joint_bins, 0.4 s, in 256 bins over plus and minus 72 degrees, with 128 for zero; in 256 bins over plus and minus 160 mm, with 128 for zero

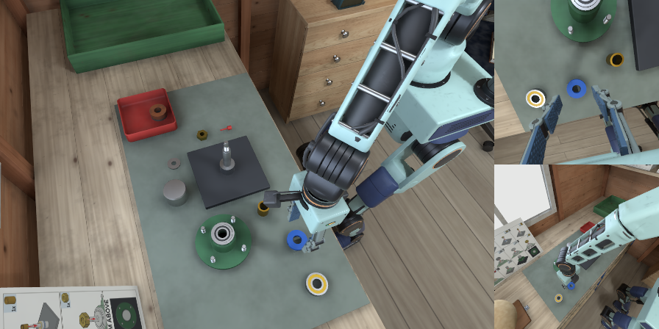R joints -28 36 4 107 -4 37 34, 439 244 90, 0 0 -100, 0 -100 0, 62. Torso joints 364. Base. Camera 651 424 748, -21 -48 -85, -93 35 3

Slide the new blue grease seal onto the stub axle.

127 134 127 128 128 122 129 115 128 128 128 128
